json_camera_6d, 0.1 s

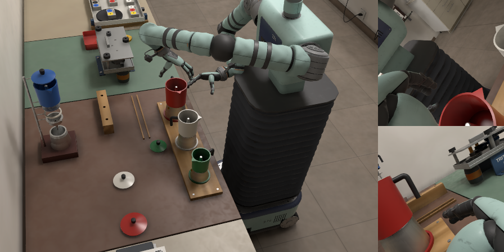R 46 -158 1718, -41 80 -43, -91 -32 27, 81, tips 13 -17 100, 17 93 103, 3 95 102. L -51 -190 1557, -5 71 70, -100 -7 1, 81, tips 12 19 99, 18 -98 99, 4 -99 100. Base. Camera 1177, 4 -71 -70
{"right": {"position": [0.046, -0.158, 1.718], "rotation": [-0.079, -0.501, -0.862, -0.907, -0.322, 0.271], "gripper": 0.081, "thumb": [0.013, -0.017, 0.100], "index": [0.017, 0.093, 0.103], "middle": [0.003, 0.095, 0.102]}, "left": {"position": [-0.051, -0.190, 1.557], "rotation": [-0.053, 0.702, -0.710, -0.998, -0.070, 0.005], "gripper": 0.081, "thumb": [0.012, 0.019, 0.099], "index": [0.018, -0.098, 0.099], "middle": [0.004, -0.099, 0.100]}, "base": [0.000, 0.000, 0.000]}

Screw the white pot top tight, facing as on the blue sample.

{"right": {"position": [0.046, -0.158, 1.718], "rotation": [-0.080, -0.500, -0.862, -0.907, -0.322, 0.271], "gripper": 0.081, "thumb": [0.013, -0.016, 0.100], "index": [0.017, 0.096, 0.101], "middle": [0.003, 0.095, 0.102]}, "left": {"position": [-0.050, -0.198, 1.549], "rotation": [-0.052, 0.702, -0.710, -0.998, -0.069, 0.006], "gripper": 0.081, "thumb": [0.012, 0.019, 0.100], "index": [0.017, -0.097, 0.099], "middle": [0.004, -0.099, 0.100]}, "base": [0.000, 0.000, 0.000]}
